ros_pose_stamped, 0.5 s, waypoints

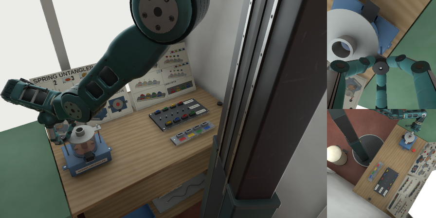R 473 -241 162, 0 0 -100, 85 53 0, 24, tips 0 -21 152, 16 9 152, -18 10 152. Base. Camera 107 386 759, -3 -80 -60, -100 4 0
pose: {position: {x: 0.4731, y: -0.2414, z: 0.1616}, orientation: {x: 0.482, y: 0.876, z: -0.003, w: 0.000}}
gripper: {position: 0.0236}
thumb: {thumb_x: 0.0000, thumb_y: -0.0209, thumb_z: 0.1523}
index: {index_x: 0.0164, index_y: 0.0095, index_z: 0.1517}
middle: {middle_x: -0.0177, middle_y: 0.0102, middle_z: 0.1517}
base: {forward: 0.0000, left: 0.0000, turn_left: 0.000}

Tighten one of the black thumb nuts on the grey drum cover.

pose: {position: {x: 0.4720, y: -0.2420, z: 0.1624}, orientation: {x: 0.456, y: 0.890, z: -0.003, w: -0.002}}
gripper: {position: 0.0253}
thumb: {thumb_x: 0.0000, thumb_y: -0.0220, thumb_z: 0.1523}
index: {index_x: 0.0175, index_y: 0.0095, index_z: 0.1518}
middle: {middle_x: -0.0186, middle_y: 0.0102, middle_z: 0.1517}
base: {forward: -0.0002, left: 0.0000, turn_left: 0.000}
